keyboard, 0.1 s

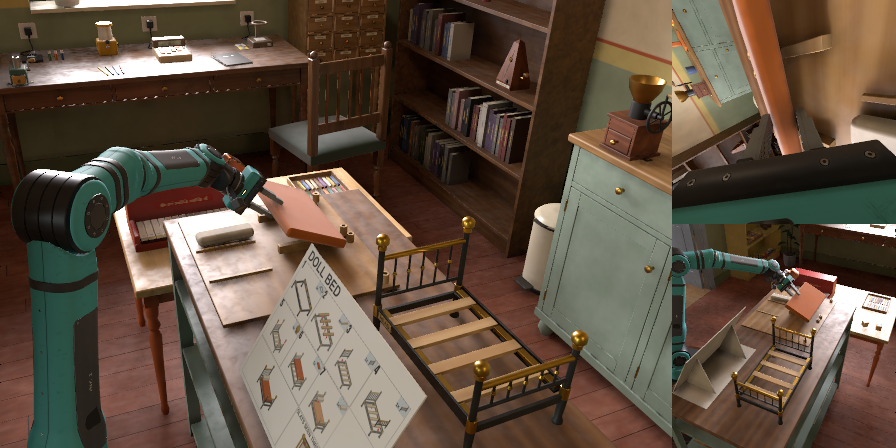R -136 785 1465, 71 64 31, -59 77 -25, 32. Base. Camera 889, 2 49 87, 100 -3 0

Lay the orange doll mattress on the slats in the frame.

> r14 x10
